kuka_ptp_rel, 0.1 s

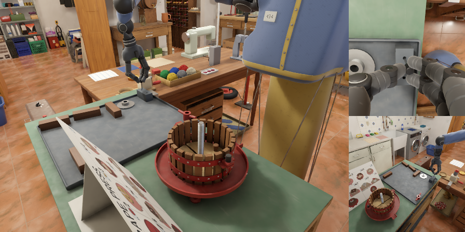R joints 122 62 -133 115 -76 14 -42, 601 -467 112, -14 3 -99, -99 0 14, 0, tips 0 -13 176, 15 10 177, -15 10 177. Torso joints 727. Base. Camera 1109 562 520, -50 -72 -49, -81 59 -4

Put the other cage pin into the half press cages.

PTP_REL {A1 0.05, A2 -1.40, A3 1.42, A4 0.31, A5 0.01, A6 1.45, A7 5.10}
GRIP(0.0)
SET_middle({middle_x 0.0, middle_y -1.4, middle_z -0.6})
SET_torso({t1 -0.8})
SET_base({forward 0.0, left 0.0, turn_left 0.05})
